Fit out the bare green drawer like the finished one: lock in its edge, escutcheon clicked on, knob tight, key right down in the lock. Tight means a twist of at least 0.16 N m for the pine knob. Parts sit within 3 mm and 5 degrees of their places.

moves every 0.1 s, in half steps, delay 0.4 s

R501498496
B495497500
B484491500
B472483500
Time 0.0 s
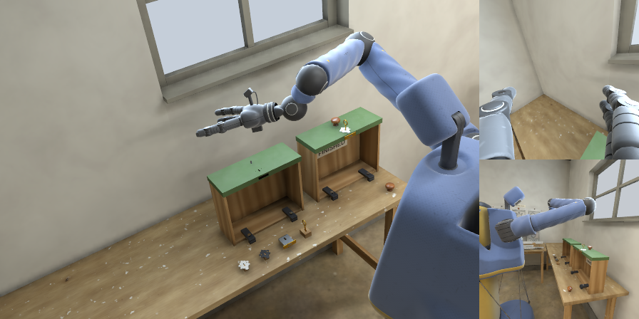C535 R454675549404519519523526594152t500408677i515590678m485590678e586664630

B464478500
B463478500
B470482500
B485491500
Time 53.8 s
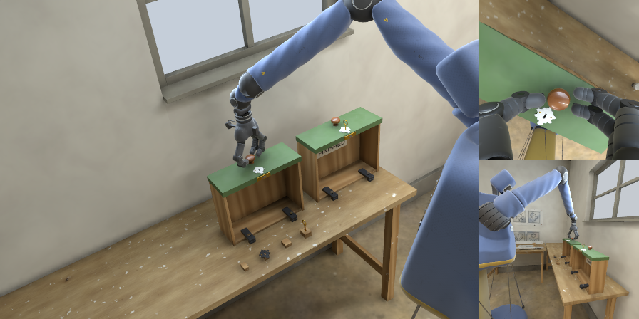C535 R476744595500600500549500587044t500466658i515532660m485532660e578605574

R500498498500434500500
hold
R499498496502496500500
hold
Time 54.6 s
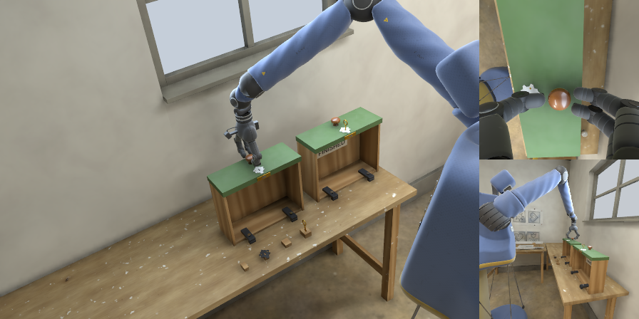C535 R475744595500600500460500592044t500466658i515532660m485532660e578604573

Rt500512500i500488500m500488500
Rt500498500i500501500m500495500
Rt500503497i500495497m500496497
Rt500511494i500489494m500490494
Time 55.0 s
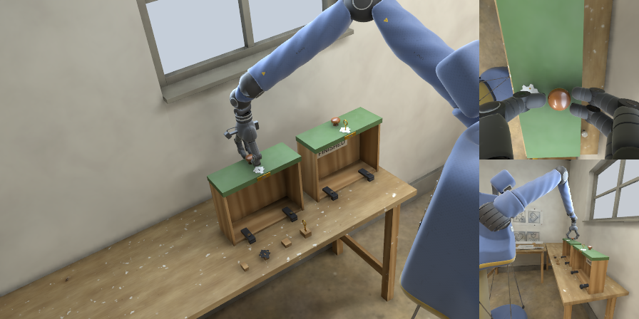C535 R475744595500600500460500592034t500470658i515527660m485526660e578604573

Rt500518491i500484492m500486492
R501496496500504500500t500518491m500486493
R501494496500536500500t500519491i500483493m500484493
R500494498500578500500
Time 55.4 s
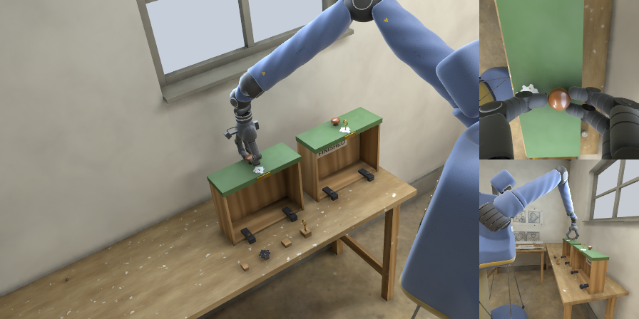C535 R475744595500600500460500592029t500471658i515524660m485522660e578604573

R500496498500602500500e508540557
R500496498500608500500i500483492m500484492e506550565
R500496498500608498500
R500496500500608498500
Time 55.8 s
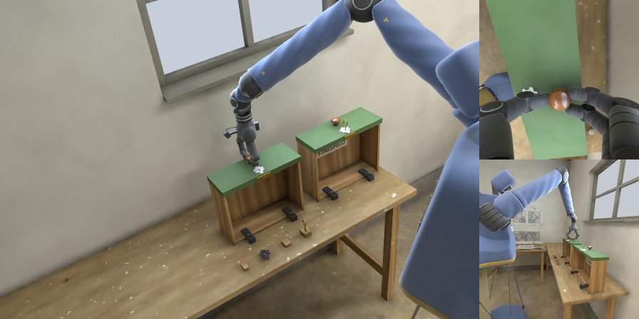C535 R475744595500600500470500595027t500473658i515523660m485521660e578605575

R500496498500608500500
R500496500502608500500
R500496500500608498500
R500496500500608498500
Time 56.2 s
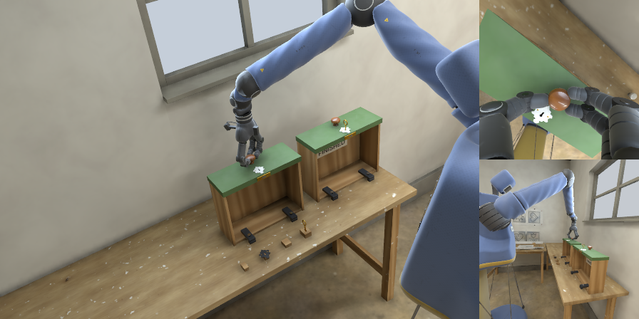C535 R475744594500600499545500590026t500473658i515522660m485520660e581613587

R502496500500610500500
R502496500500610500500
R502496500500608500500e497540524
R504496501500604500500
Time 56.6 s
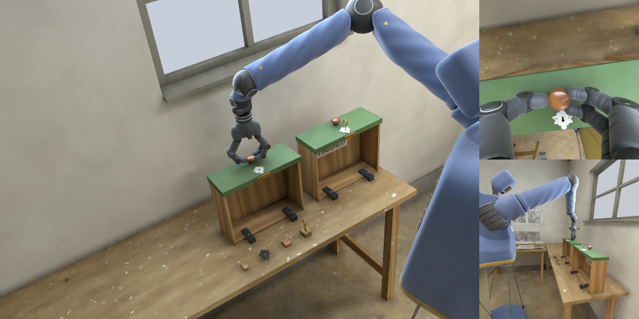C535 R475744594500600500598500521026t500473658i515522660m485521660e582621595

R504496501500602500500
R504496501500604500500
R504496501500604500500e494536517
R504496499500604500500
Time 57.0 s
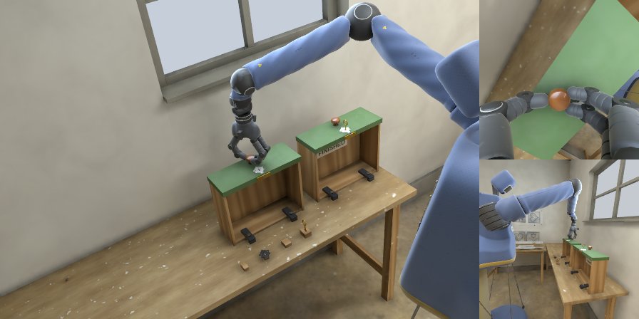C535 R475744594500600500583500445026t500472658i515522660m485520660e583630602

R504496499500602500500
R504496499500602500500
R504496499500602500500e499534514
R504496499500600500500
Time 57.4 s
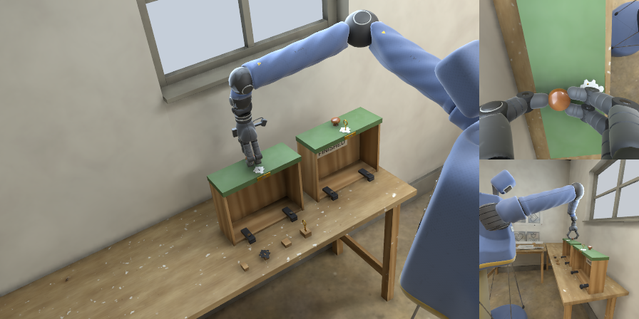C535 R475744594500600500532500405026t500473658i515522660m485521660e583637607

R505496497500600500500
R503496497500600500500e494526507
R503496497502598500500
R503496497502598500500e496512501
